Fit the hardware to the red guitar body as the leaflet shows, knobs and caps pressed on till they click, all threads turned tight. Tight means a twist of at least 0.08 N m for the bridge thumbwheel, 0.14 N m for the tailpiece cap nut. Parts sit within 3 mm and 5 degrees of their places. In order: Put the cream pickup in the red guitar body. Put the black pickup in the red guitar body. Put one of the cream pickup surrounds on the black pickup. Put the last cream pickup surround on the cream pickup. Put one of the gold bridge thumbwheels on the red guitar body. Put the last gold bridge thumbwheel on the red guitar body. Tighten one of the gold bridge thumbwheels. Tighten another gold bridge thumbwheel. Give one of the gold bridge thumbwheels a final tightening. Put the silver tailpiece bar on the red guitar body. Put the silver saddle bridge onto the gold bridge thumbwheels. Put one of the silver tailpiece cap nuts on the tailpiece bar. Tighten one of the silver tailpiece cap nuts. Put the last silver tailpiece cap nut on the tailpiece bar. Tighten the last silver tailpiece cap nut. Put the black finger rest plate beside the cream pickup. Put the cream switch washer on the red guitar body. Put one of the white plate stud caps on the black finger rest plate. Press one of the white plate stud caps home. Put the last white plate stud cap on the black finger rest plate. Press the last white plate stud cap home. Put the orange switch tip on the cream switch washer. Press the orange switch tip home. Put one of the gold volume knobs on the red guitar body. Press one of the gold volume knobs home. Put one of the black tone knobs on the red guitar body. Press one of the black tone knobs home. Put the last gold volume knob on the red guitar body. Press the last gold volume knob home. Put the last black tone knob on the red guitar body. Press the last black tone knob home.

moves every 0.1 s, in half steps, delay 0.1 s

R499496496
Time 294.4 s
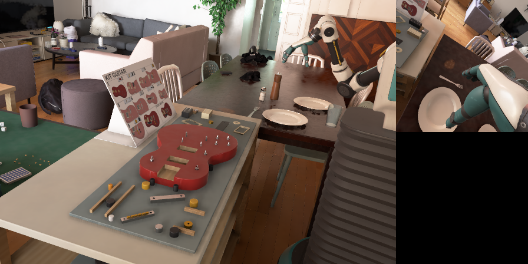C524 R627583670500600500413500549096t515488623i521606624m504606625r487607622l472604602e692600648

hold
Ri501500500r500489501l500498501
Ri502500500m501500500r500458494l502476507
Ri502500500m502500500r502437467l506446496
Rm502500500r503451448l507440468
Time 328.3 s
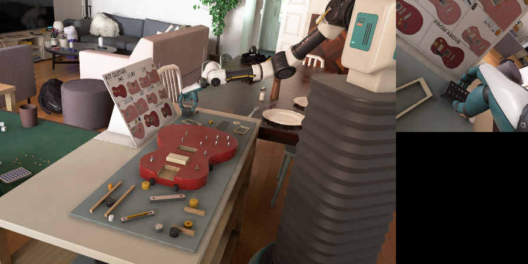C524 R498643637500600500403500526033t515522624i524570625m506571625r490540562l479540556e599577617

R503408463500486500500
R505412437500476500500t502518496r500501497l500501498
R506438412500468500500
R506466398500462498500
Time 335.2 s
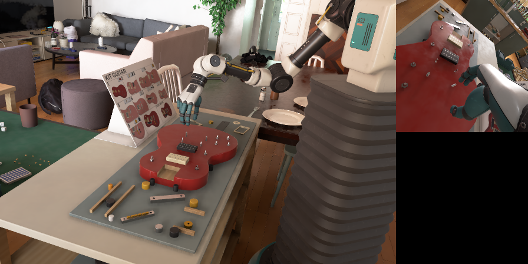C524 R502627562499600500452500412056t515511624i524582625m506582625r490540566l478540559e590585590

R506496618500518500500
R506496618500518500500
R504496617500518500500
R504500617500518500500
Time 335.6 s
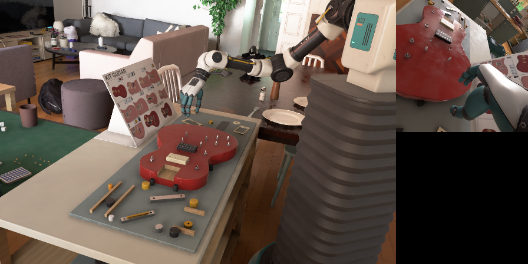C524 R503627585499600500441500419056t515511624i524582625m506582625r490540566l478540559e595579610

R504508615500516500500
R504524600500514500500
R503538578500512500500
R502542546502508500500
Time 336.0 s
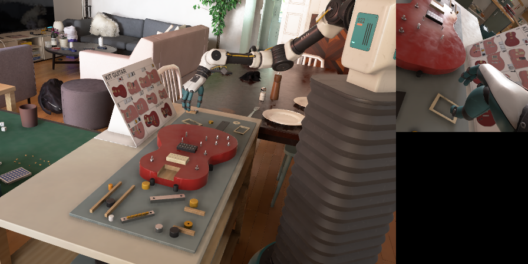C524 R504631607500600500433500426056t515511624i524582625m506582625r490540566l478540559e597570623

R502536518
R502520502
hold
hold
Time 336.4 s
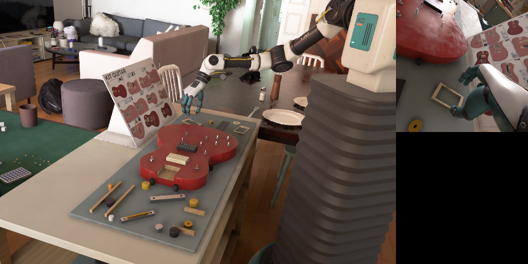C524 R504637611500600501431500427056t515511624i524582625m506582625r490540566l478540559e597571622

hold
R502508498t500499500
R502522498498500500500
R502538498
R502548498
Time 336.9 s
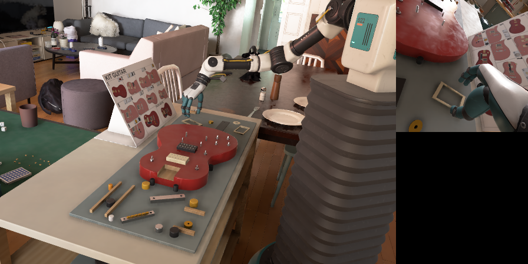C524 R504640611500600500431500427057t515511624i524582625m506582625r490540566l478540559e596572620

R504542497
R504530497
R502512500
R502502498
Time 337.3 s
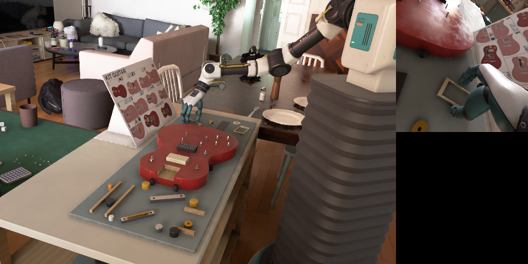C524 R504648611500600499431499427057t515511624i524582625m506582625r490540566l478540559e594574616

hold
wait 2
Rt500505500i500495500m500495500
hold
Rt500505500i500495500m500495500
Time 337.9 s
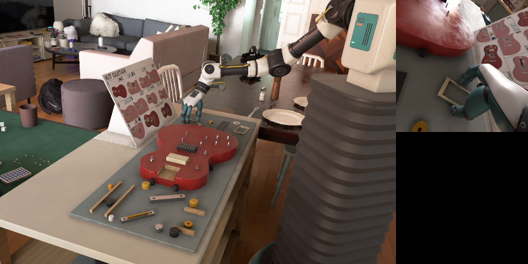C524 R504649611500600500431499427052t515513625i524580625m506580625r490540566l478540559e593575615

Rt500504500i500495500m500495500
Rt500504500i500495500m500495500
Rt500504500i500495500m500495500
Rt500504500i500495500m500495500
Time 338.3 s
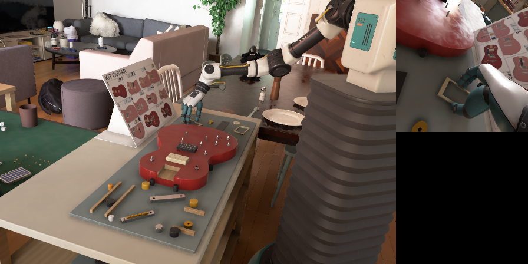C524 R504649611500600500431499427041t515517625i524574625m506574625r490540566l478540559e593575615

Rt500503500i500499500m500499500
Rt500508499i499496500m500496499r500500498l501500499
Rt500510498i499496499m500495498r500500497l501500497
Rt500510498i499495499m500494498
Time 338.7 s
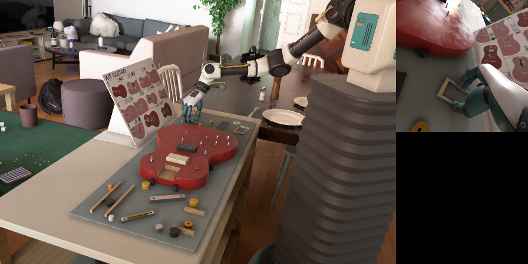C524 R504648611499600500431499427034t515522624i523570625m506571625r490540565l479540558e593575615

R502498500t500509498i500496499m500494498r500500497l500500498
R502496500t501510498i500495499m500493498r500500497l500500498
Rl501501498
R502494498r500501497l501501498
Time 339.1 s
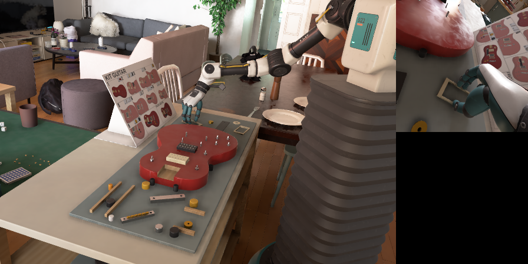C524 R504648611500600500431500427032t515523624i524569625m507571625r490540561l479540555e593575615

R502492498
R502490498r500501497l500500498
R502482498
R502468498
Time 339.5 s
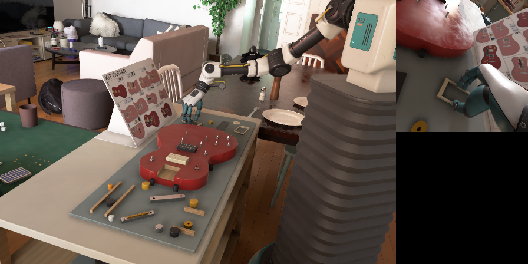C524 R504647611500600500431500427032t515523624i524569625m507571625r490541558l479541553e594574616

R501446494r500501498l500501499
R502426486
R503416463500496500500
R501418437500490498500
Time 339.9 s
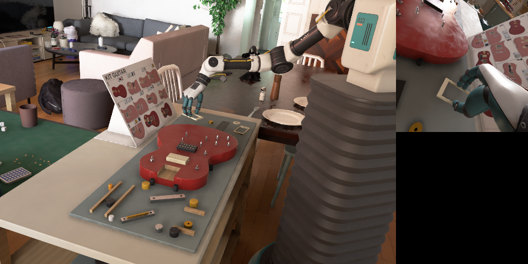C524 R504637609499600500431500427032t515523624i524569625m507571625r490542556l478542551e597572621

R499438409500486498500
R499464391500484500500
R498484381500484500500
R497492379500482500500
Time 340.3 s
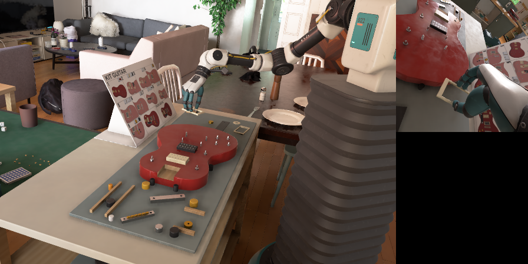C524 R504627592500600500439500421032t515523624i524569625m507571625r490542556l478542551e597574619

R498496381500482500500
R498496383500482500500
R500496383500484500500
R499496381500484500500
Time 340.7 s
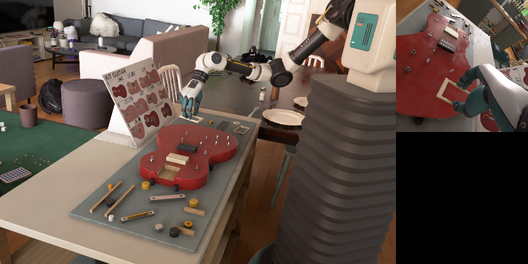C524 R503626568500600500449500414032t515523624i524569625m507571625r490542556l478542551e592582601

R499498381500482500500
R499496381500482500500
R500498383500482500500
R500500385500484500500
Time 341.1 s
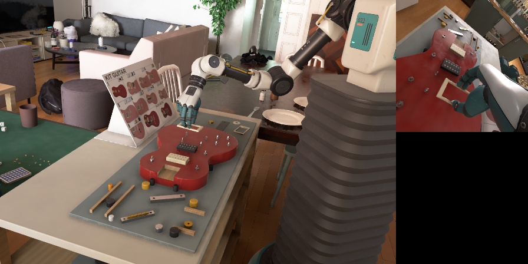C524 R502626545500600500459500409032t515523624i524569625m507571625r490542556l478542551e588586580

R499508393500484500500
R499516409500486502500
R502522439
R502524467500496502500
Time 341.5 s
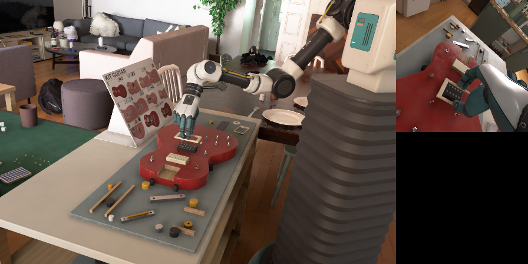C524 R501629525500600500469500405032t515523624i524569625m507571625r490542556l478542551e584584563

R503516490
hold
hold
hold
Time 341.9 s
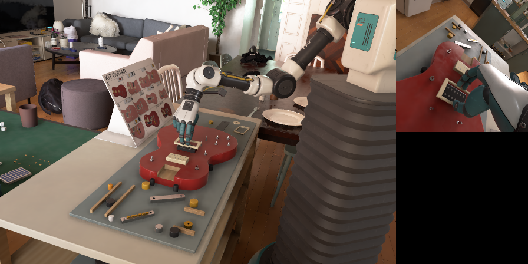C524 R501632523500600500470500405032t515523624i524569625m507571625r490542556l478542551e584583559

R506496499493502505500
R508498501488504512500
R511502505484504514500
R509502505486502514500
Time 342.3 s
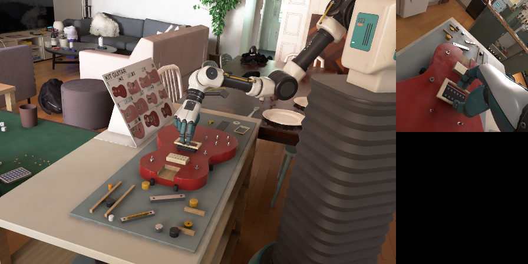C524 R502633523495600495468494405032t515523624i524569625m507571625r490542556l478542551e586585561

R506504503
R502504500
R498502498
R496498499
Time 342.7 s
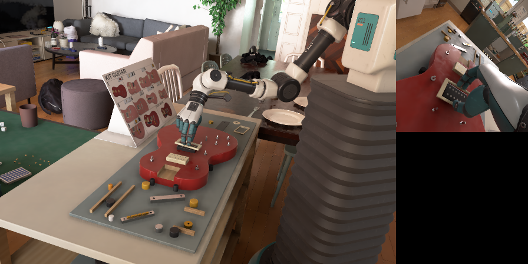C524 R502634523490599490468487406032t515523624i524569625m507571625r490542556l478542551e590588565

R496498499
R497498496504500497500
R499500494509500491500
R497500492512500488500
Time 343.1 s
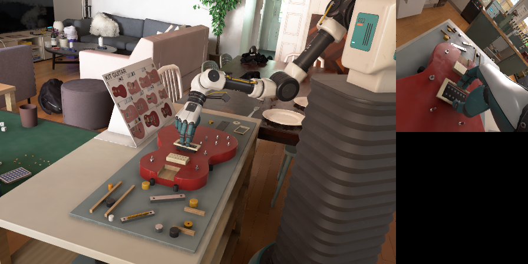C524 R501634523491599491468489406032t515523624i524568625m507571625r490542556l478542551e589587564

R497502492512500488500
R499504494511500490500
R504506497507500493500
R506504499
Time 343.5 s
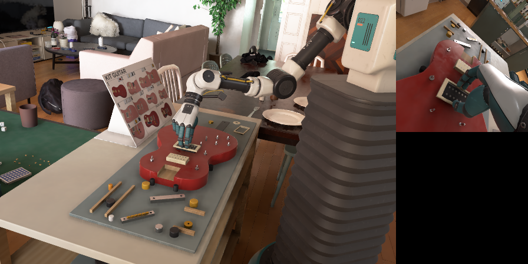C524 R501636522500600499468499405032t515523624i524568625m507571625r490542556l478542551e584583560

hold
R504498499
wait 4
R504498499
hold
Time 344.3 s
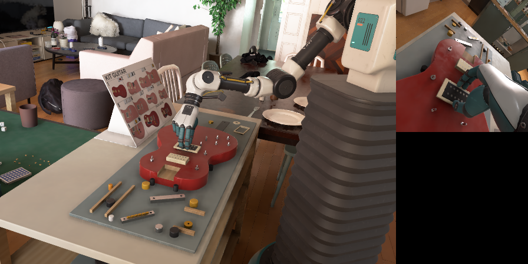C524 R501636523500600500468500405032t515523624i524568625m507571625r490542556l478542551e584583559

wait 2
Rt501509498i499498499m500495498r500501500
Rt500501499i500504500m500502499r500500503l500500502
Rt500492500i500511500m500509500r500498508l501497505
R502492498t500488501i500513501m500511501r500498506l500498504
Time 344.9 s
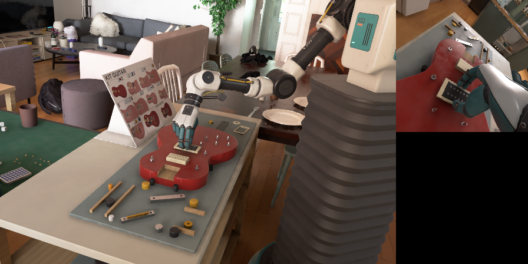C524 R501637523500600500468500405033t515523624i523570625m507572625r490542558l478541553e584583559

R502488498t500489501m500508501
R504482499500498500500i500504500r500500502l500500502
R509472509500494500500
R517462520500490500500r500500502
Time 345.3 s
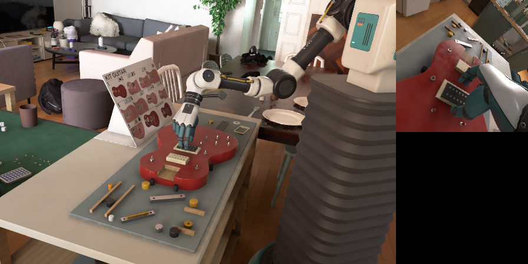C524 R502635523500600500468500405056t515511625i523582625m507582626r490540564l478539557e584583559

R532460542500480500500r500500502l500500502
R549464564500468500500
R562476582500458500500
R569488591500454500500l501500501
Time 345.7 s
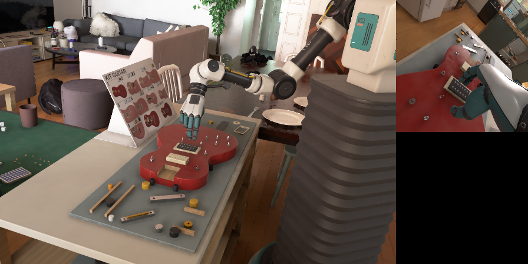C524 R508628532500600500484500401056t515511625i523582625m507582626r490540566l478539559e587586567

R572496595500452500500
R572498595500452498500
R572498593500452498500
R572498593500452498500
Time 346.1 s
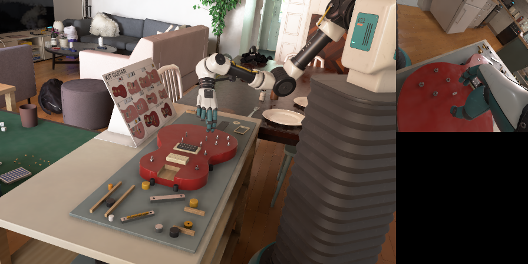C524 R522627550499600500516500401056t515511625i523582625m507582626r490540566l479539560e592588585

R572498593500452498500
R570496595500452498500
R572498595500452498500
R572498595500452500500
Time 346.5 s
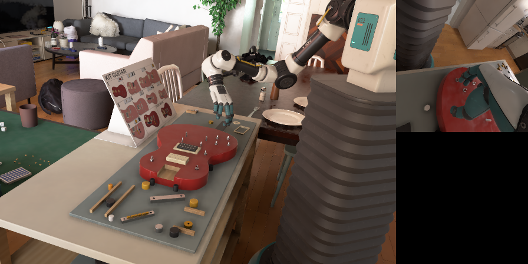C524 R536627569500600500547500411056t515511625i523582625m507582626r490540566l479539560e598584603

R572498593500452500500
R570498593500452498500
R570502593502452498500
R567510590502454498500
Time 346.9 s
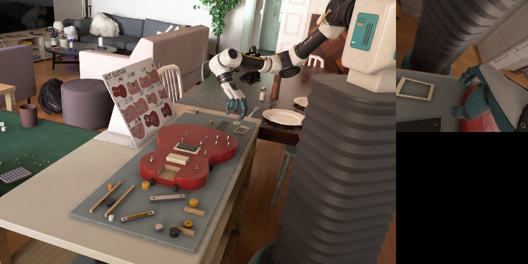C524 R550627587500600499573500431056t515511625i523582625m507582626r490540566l479539560e604576621

R559526577500460500500
R545540558500470500500
R527542535502482498500
R512536514502492498500
